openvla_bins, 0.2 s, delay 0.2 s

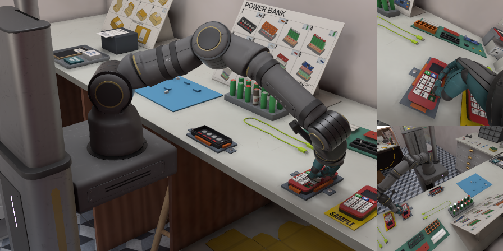R 295 123 1160, -32 71 63, 82 -12 55, 0, tips 15 30 90, 15 48 92, 6 36 58. Base. Camera 640, 0 -90 -44

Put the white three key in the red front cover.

128 127 130 131 127 130 0 128 128 128 128 128 128 128 128 128 128 128 128
